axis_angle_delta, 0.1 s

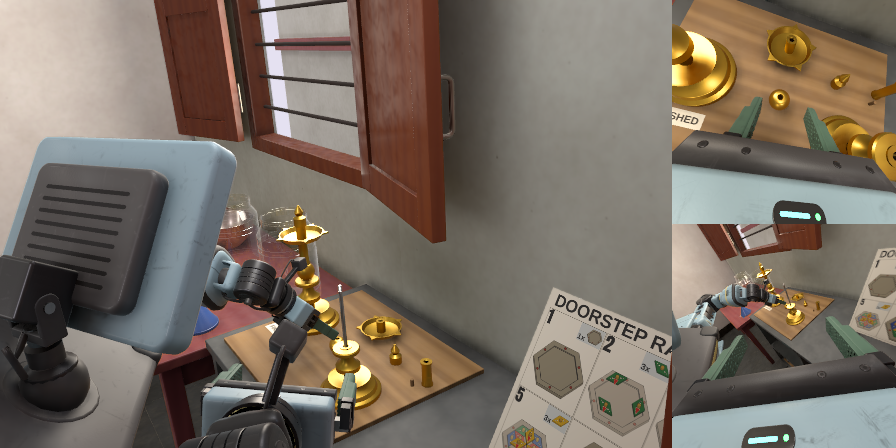R 405 -57 361, 20 94 -28, 96 -24 -11, 110. L 472 529 88, 60 30 -74, 45 -89 0, 59. Base. Camera 420 -587 718, 9 94 -34, 99 -12 -9

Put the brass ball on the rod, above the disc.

right position: 0.0 0.0 0.0
left position: 1.0 1.1 -0.9; rotation: 0.00 0.00 -1.00 0.5
